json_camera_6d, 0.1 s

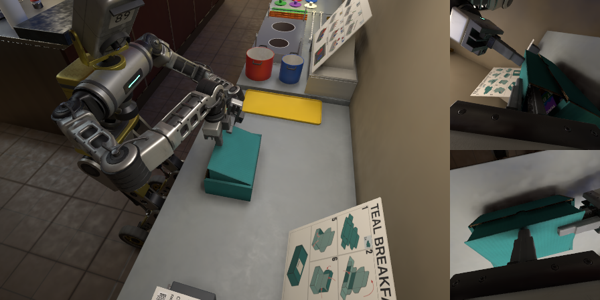R -18 -27 848, 11 61 78, 22 -78 58, 0. L 12 -64 916, -16 76 -63, -30 57 77, 11. Base. Camera 753, 0 -67 -74
{"right": {"position": [-0.018, -0.027, 0.848], "rotation": [-0.970, -0.109, 0.219, 0.219, -0.782, 0.583], "gripper": 0.000}, "left": {"position": [0.012, -0.064, 0.916], "rotation": [-0.942, -0.306, -0.137, -0.297, 0.569, 0.767], "gripper": 0.011}, "base": [0.000, 0.000, 0.000]}

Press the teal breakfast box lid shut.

{"right": {"position": [-0.019, -0.027, 0.849], "rotation": [-0.969, -0.109, 0.219, 0.220, -0.782, 0.583], "gripper": 0.000}, "left": {"position": [0.012, -0.064, 0.916], "rotation": [-0.942, -0.306, -0.138, -0.297, 0.569, 0.767], "gripper": 0.023}, "base": [0.000, 0.000, 0.000]}
